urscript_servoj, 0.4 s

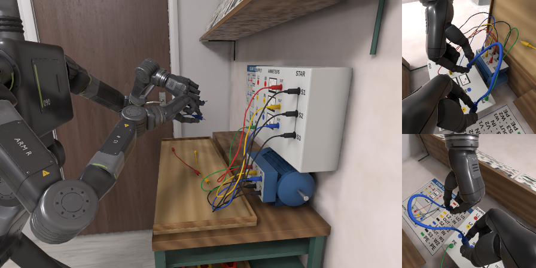R joints 37 22 -59 118 -28 -46 53, 493 53 246, 80 31 -52, 40 37 84, 2, tips 16 35 124, 16 57 126, 7 45 63, -10 43 56, -22 42 51. L joints 45 37 -36 127 31 -74 -41, 510 143 279, 84 27 -47, -26 96 8, 3, tips 14 -32 125, 16 -56 126, 7 -44 67, -10 -42 59, -22 -40 54. Torso joints 368. Base. Camera 415 -754 418, 11 96 -28, 99 -11 -1
servoj([0.6479, 0.3779, -1.0375, 2.0561, -0.4914, -0.8106, 0.9264]) # right
rq_move(251) # right
set_thumb([0.016, 0.035, 0.124]) # right
set_index([0.016, 0.057, 0.126]) # right
set_middle([0.007, 0.045, 0.063]) # right
set_ring([-0.010, 0.043, 0.056]) # right
set_little([-0.022, 0.042, 0.051]) # right
servoj([0.7856, 0.6536, -0.6363, 2.2239, 0.5422, -1.2856, -0.7150]) # left
rq_move(248) # left
set_thumb([0.014, -0.032, 0.125]) # left
set_index([0.016, -0.056, 0.126]) # left
set_middle([0.007, -0.044, 0.067]) # left
set_ring([-0.010, -0.042, 0.059]) # left
set_little([-0.022, -0.040, 0.054]) # left
set_torso([0.368])
set_base([0.000, 0.000, 0.0000])

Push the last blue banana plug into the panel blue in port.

servoj([0.6274, 0.3438, -0.9856, 1.9712, -0.8470, -0.7721, 0.9557]) # right
rq_move(255) # right
set_thumb([0.017, 0.046, 0.120]) # right
set_index([0.018, 0.045, 0.122]) # right
set_little([-0.021, 0.042, 0.051]) # right
servoj([0.8891, 0.5865, -0.6437, 1.9331, 0.8635, -1.2007, -0.8912]) # left
rq_move(255) # left
set_thumb([0.016, -0.042, 0.122]) # left
set_index([0.017, -0.047, 0.122]) # left
set_middle([0.007, -0.044, 0.065]) # left
set_ring([-0.010, -0.042, 0.058]) # left
set_little([-0.021, -0.041, 0.053]) # left
